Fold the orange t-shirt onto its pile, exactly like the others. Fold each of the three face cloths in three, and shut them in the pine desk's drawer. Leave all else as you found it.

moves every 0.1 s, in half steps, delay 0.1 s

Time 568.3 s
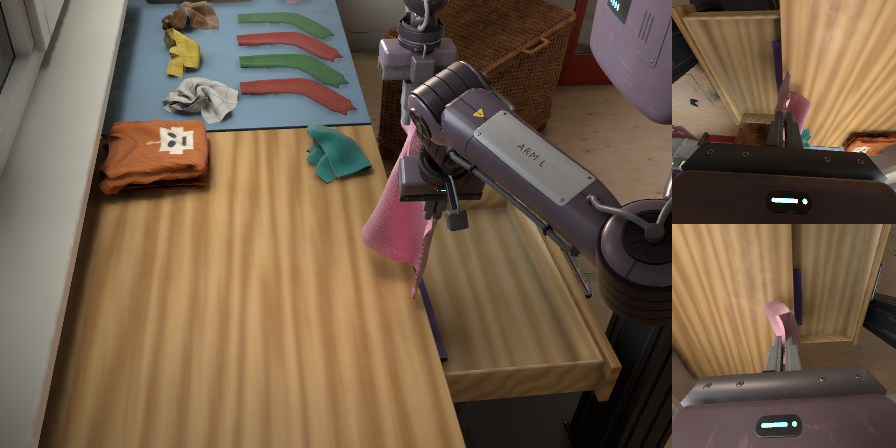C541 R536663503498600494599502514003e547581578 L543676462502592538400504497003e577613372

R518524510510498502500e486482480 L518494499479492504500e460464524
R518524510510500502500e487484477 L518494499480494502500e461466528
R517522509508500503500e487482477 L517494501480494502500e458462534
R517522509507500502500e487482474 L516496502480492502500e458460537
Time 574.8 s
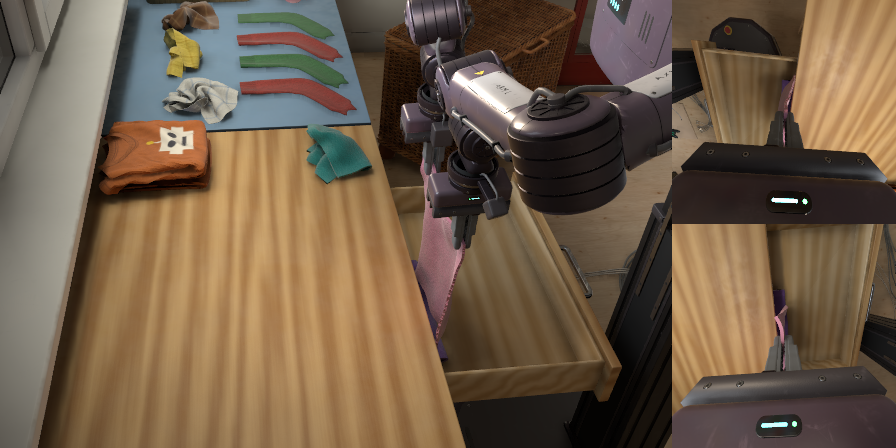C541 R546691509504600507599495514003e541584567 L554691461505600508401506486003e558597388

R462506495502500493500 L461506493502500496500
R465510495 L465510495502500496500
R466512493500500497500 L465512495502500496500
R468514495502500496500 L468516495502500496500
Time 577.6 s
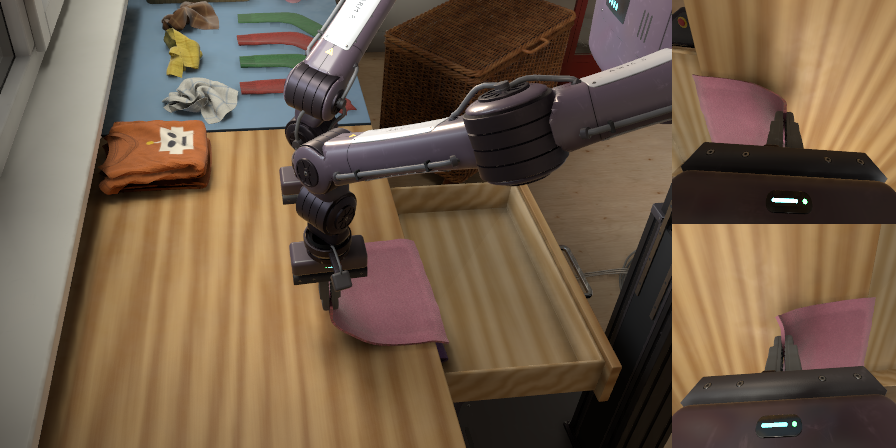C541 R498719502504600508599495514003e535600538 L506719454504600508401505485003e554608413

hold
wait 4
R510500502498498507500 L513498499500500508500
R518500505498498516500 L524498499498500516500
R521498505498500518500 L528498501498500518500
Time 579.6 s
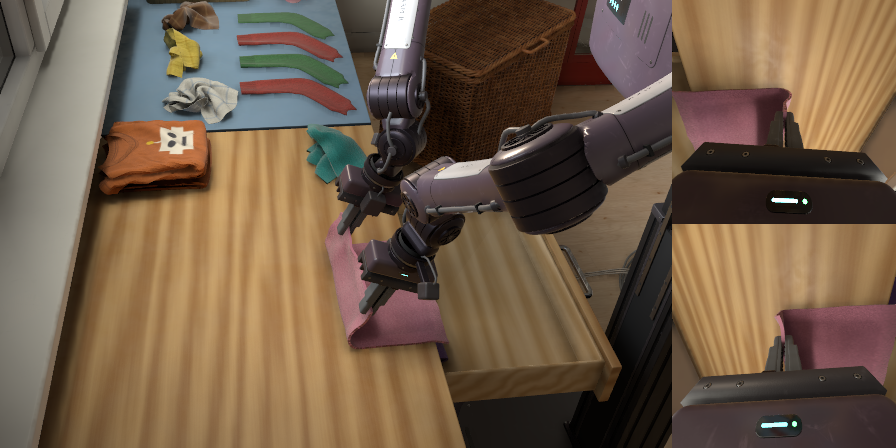C541 R511723504457590500590542513003e541605560 L521723456457590501410458487003e559610396

R518518502497500520500e518530513 L516518502498500521500
R516518502498500521500e517530506 L514518500498500521500e508522509
R516518502498500521500e514528500 L514518500497500520500e513530505
R514518500497498520500e510526496 L514518500498500518500e514530506
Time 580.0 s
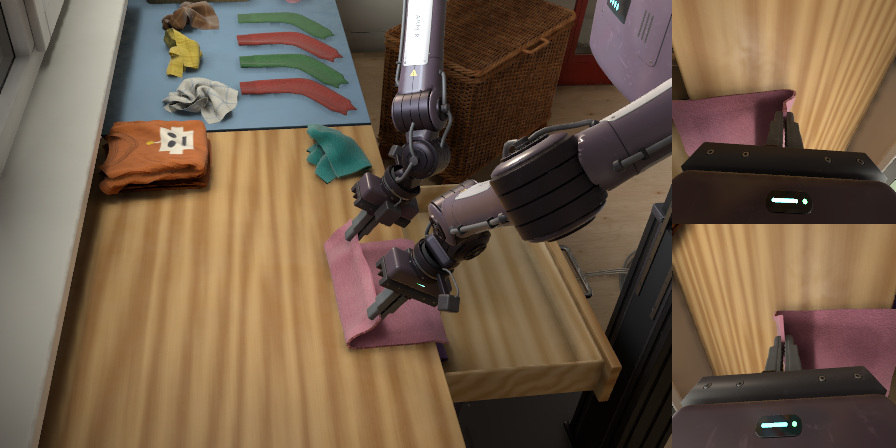C541 R515728505443582499581557512003e546613563 L524728456443582499419443488003e561616398

R514520500495498518500e507526488 L514518500498500518500e511528512
R513518502497500517500e505524479 L514520500498500518500e505522523
R511516500498500518500e502524473 L513518502498500518500
R508514500497500517500e502524473 L510514502498500516500
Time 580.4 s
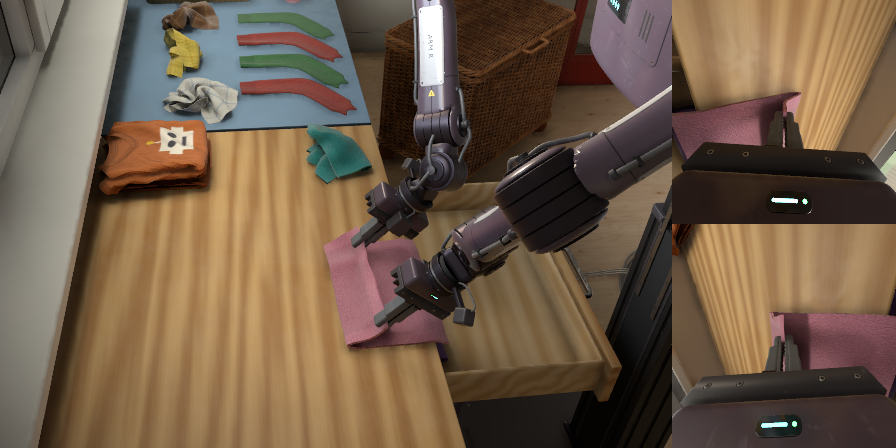C541 R517732505434575497574566511003e547617560 L526732457434575498426434489003e562620401

R508512500498500513500e504522477 L508512500498500513500
R507508499498500510500e505518485 L506510500498500510500
R507506499498500507500e506516489 L506506500498500507500
R504504499 L503502500
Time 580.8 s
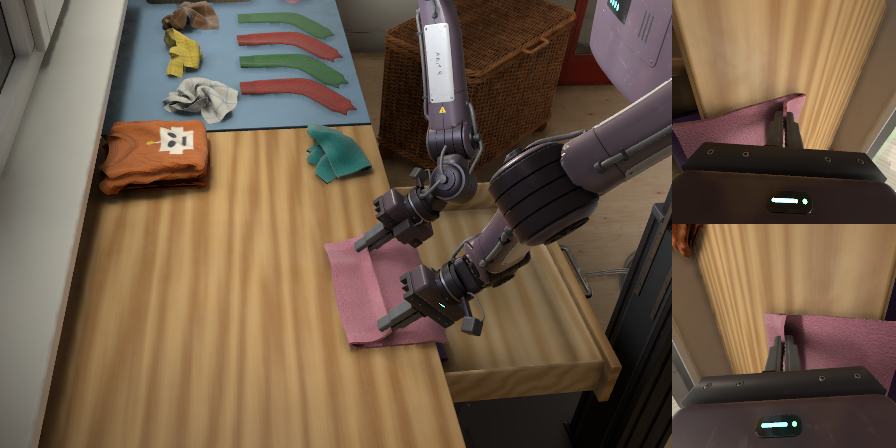C541 R519735505428569496568572510003e548622556 L527735457427569497432427490003e562623407

R501500499
L501500499
hold
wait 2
R497496500501500501510 L497494497500500500510
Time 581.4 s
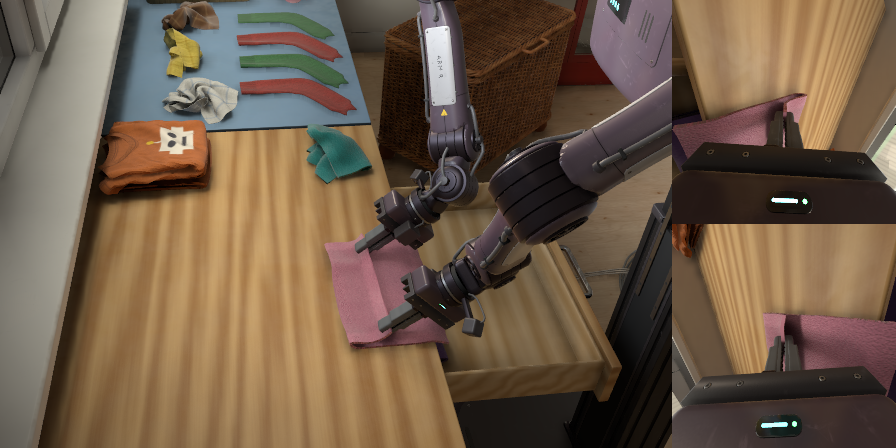C541 R518735505427568496568573510003e548623555 L528735457427568496432427490003e562623408

R493492498501502501511e505504509 L494492497500500500511
R493490498e509506513 L493492498
R499492499501500501515e507504510 L497492500500502503509
R501492499e505504509 L500492500
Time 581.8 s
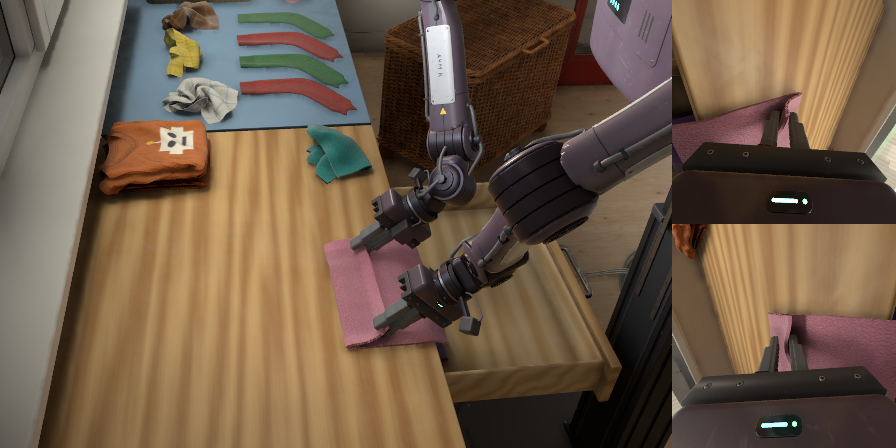C541 R517734505427568497568573510018e549623557 L526734457427568497432427490018e562622407

R506494500e507504510 L506494500500500500500
R513494502e507504507 L513494499
R521496502e507506504 L521496502
R530496502e510510507 L528496504
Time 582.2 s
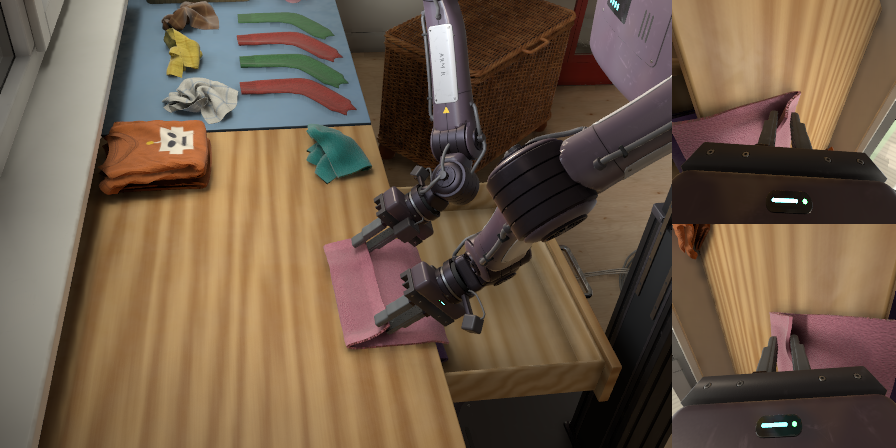C541 R519733505427568497567573510018e551624559 L528732457427568497433427490018e562622407

R532494502499500501503e512512507 L534496504500500500504
R532494505496496504500e507510502 L534496504501502504500e504508502
R532496508493492507500e503508494 L532496508503504509500e519524491
R534496507491490508505e510514496 L531496507503504509504e538544476
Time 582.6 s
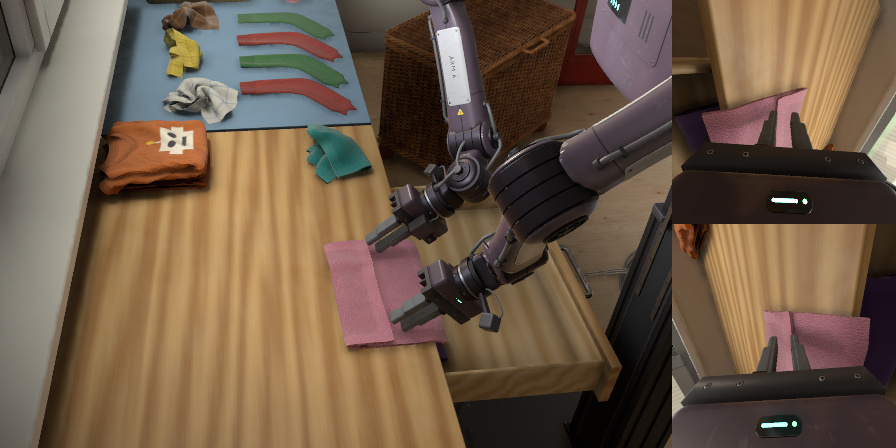C541 R525732506426567494566574510021e552626560 L534732458425567498434426491022e562623407

R537494507490490510500e524524508 L533494500502504511500e555558473
R541492511490488510500e533528518 L534494498501506513500e559560483
R545492516488488511500e539530524 L540492498502506514500e557556496
R549494520487486512500e546530526 L542492504504506516500e558552506
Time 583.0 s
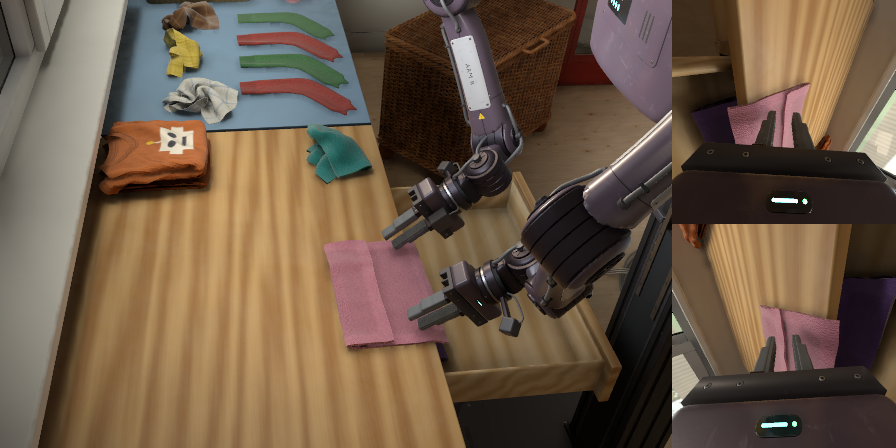C541 R533731509423561483560579509023e556630561 L541731459421561501439421492023e572634402

R549496520488486514503e549532523 L545496504502506517504e558550515
R545498518491490517500e552534514 L544498503501504518500e556548522
R539502515494496517500e554536507 L541502503501502518500e559544522
R535504514497498514500e556532507 L538504508501502516500e576544511
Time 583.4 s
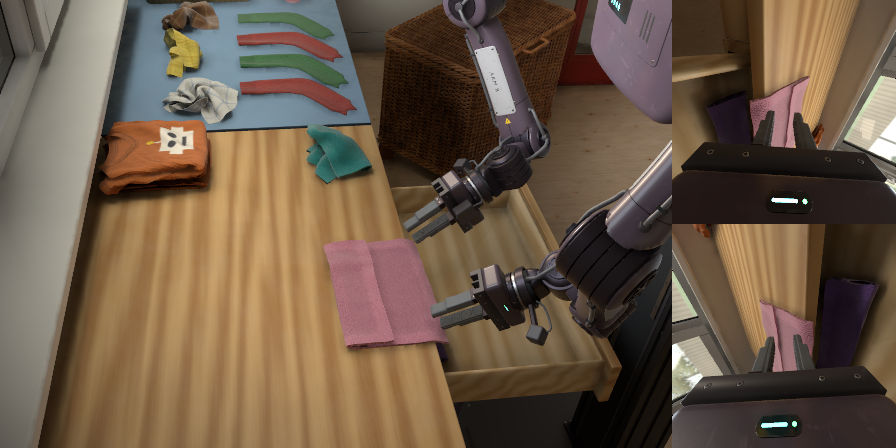C541 R544730513418550471550586507026e570639566 L552730460414550505449414493027e587647406

R534506512497500514503e565530513 L535506505498500516503e606546491
R531510512497500514500e577530518 L530508497497498517500e609540496
R526512514498500516500e580528512 L527512494497500517500e589528513
R517514509500500514500e567524498 L518514499497500514500e561518525
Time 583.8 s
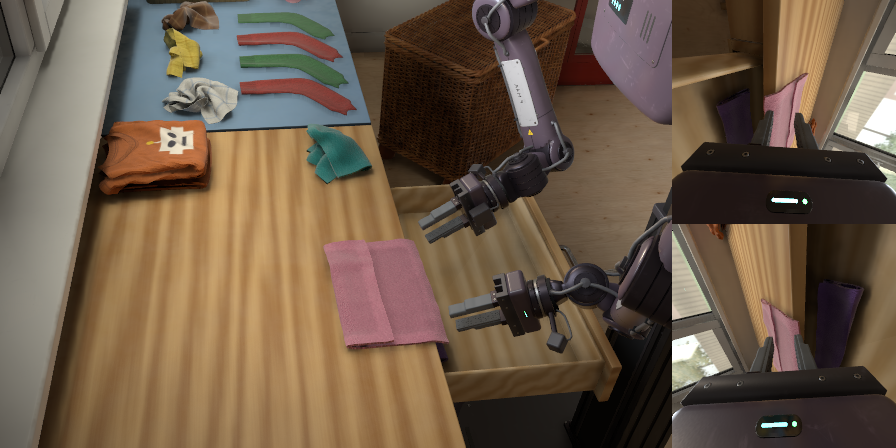C541 R550733516413540470540592506029e586645569 L558732460408540505460409494030e609655406

R508516503500500511500e547522486 L508516500500500511500e540512531
R500518500498500510500e536520480 L500518500500500508500e529508531
R499520499498500507500e533520477 L499522499498500507500e527508532
R501524499500500506500e533518474 L501524499498500507500e531508539
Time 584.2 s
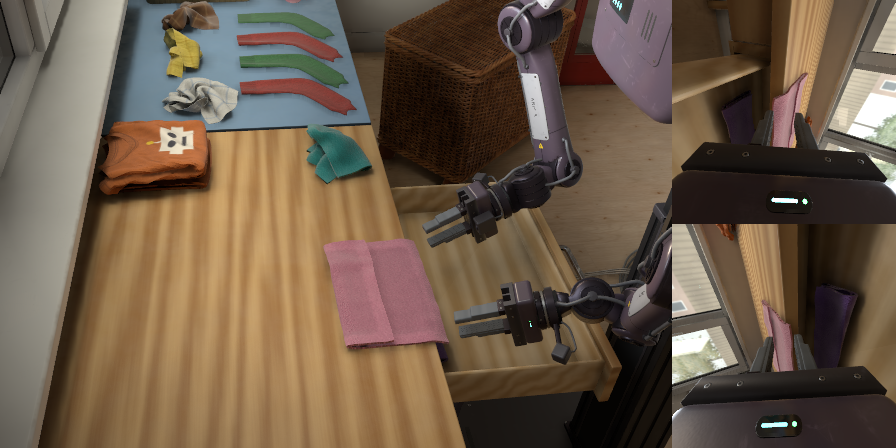C541 R551736517411533470533594505029e593649566 L559736461406534504466406495030e615657411

R501524499500500506500e535518470 L501524499500500506500e531506542
R501514499e523512481 L503516500500500503500
hold
hold
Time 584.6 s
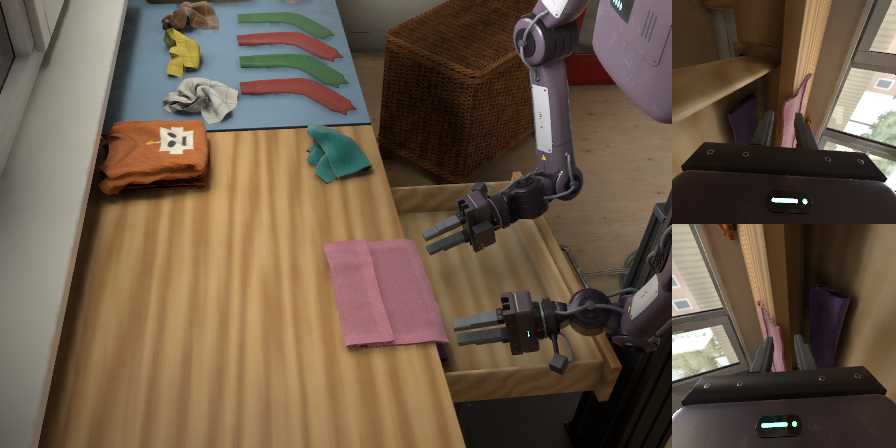C541 R551740517410530470530595505029e600652561 L559740461405530504469405496030e621658420

L500500497500500500500
hold
hold
R493498498499500501500 L493500498
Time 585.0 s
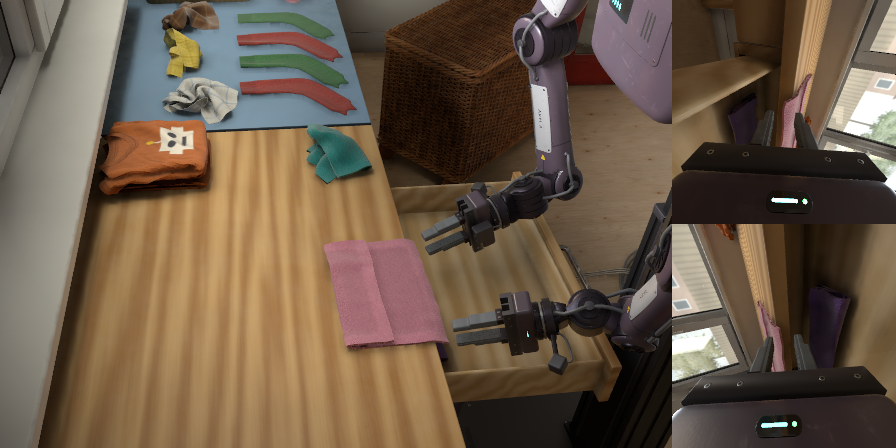C541 R551740517410531470531595505029e600652561 L559740460405530504469405496030e621658419

R483498497 L484504498
R479498492e497500503 L479504498
R480498494e501498504 L480502499
R482498495e500498503 L480500499
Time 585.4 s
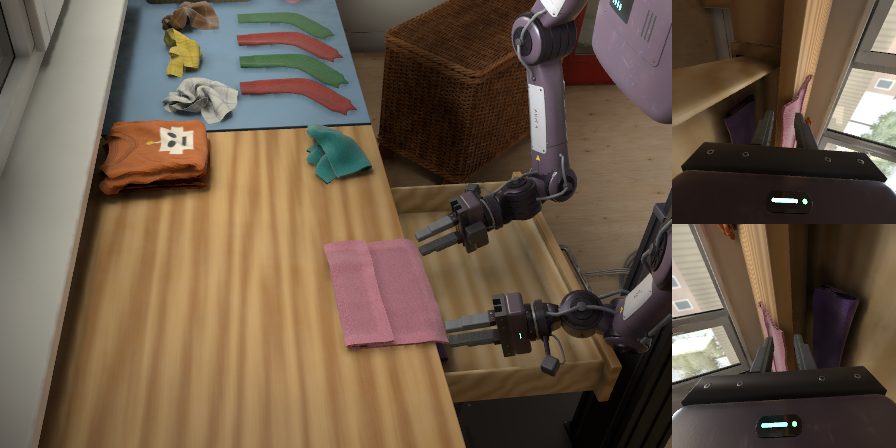C541 R546740516410530470530595504029e599652561 L554741460405530504469405496030e619658420

R480498494e496500501 L480498499
R482498492e496500501 L482498498
R485498495e499500501 L483500497
R492498497
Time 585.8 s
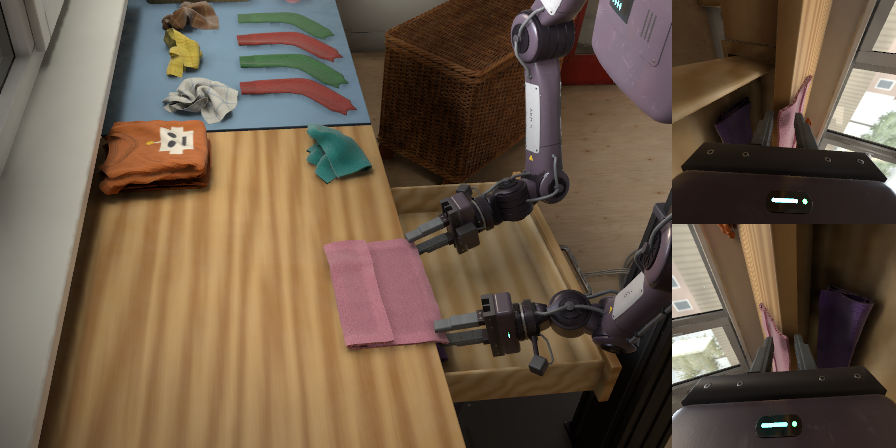C541 R542740515410530469530595504029e599652562 L551741460405530504469405496030e617658420

L499498499
hold
R503500500500500500495 L501498499500500500494
R501500499
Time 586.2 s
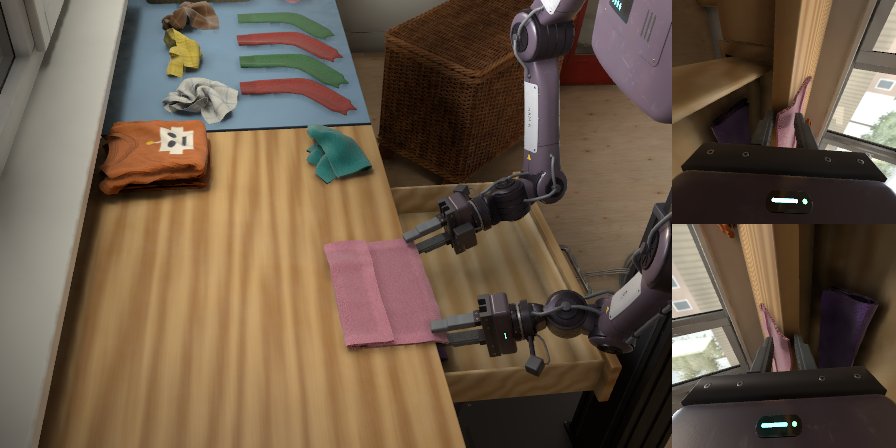C541 R542740515410530469530595504029e599652562 L550741460405530504469405496030e616657420

hold
hold
R501498499500500500488 L503498500501500501490
L504496499
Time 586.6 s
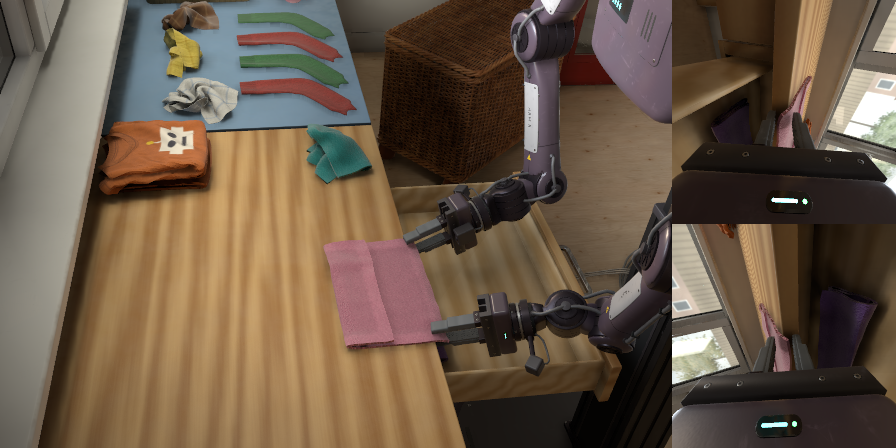C541 R542740515410531469531595504018e599652562 L550741460405530504469405496017e616657420

R499494499500500503493 L508496500500500500493
R501496499500500503494 L507496499500500500493
R499498499 L508500500
hold
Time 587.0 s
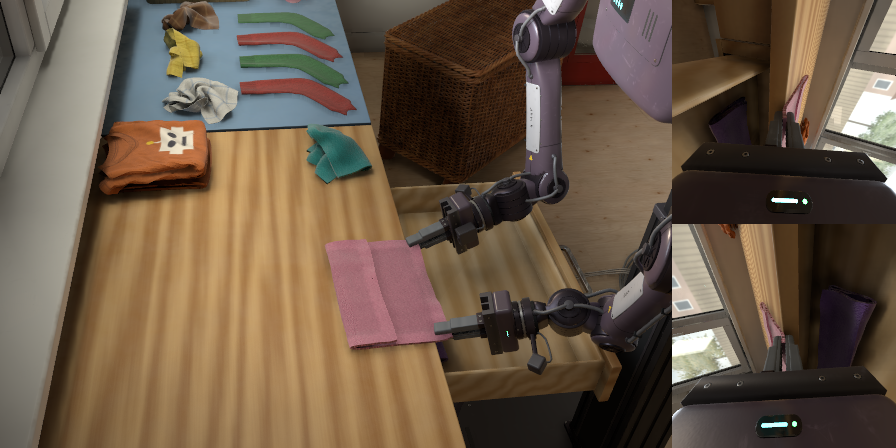C541 R542740515409529469530595504005e599652562 L550740460404529504471405495005e617657419

L504502499
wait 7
R500500500500500500504 L504502499499500499505
R501500499500500500495 L504502499499500499495
hold
hold
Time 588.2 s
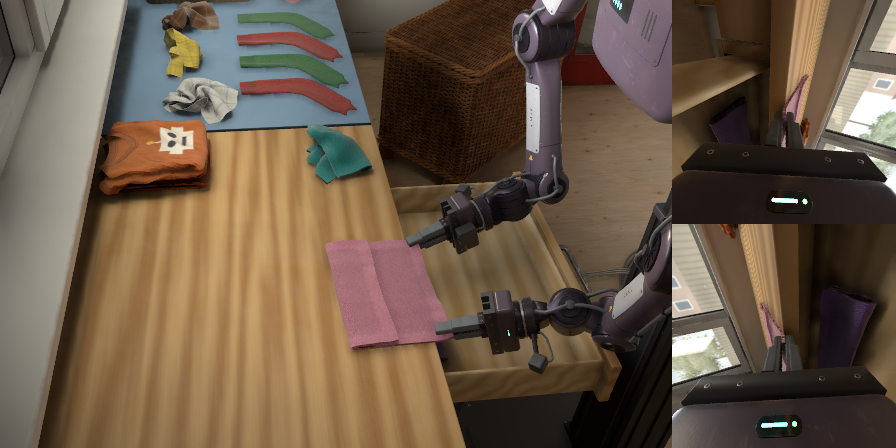C541 R542740515409529470530595504005e599652562 L551740460405530504470405496005e617657419

hold
hold
hold
hold
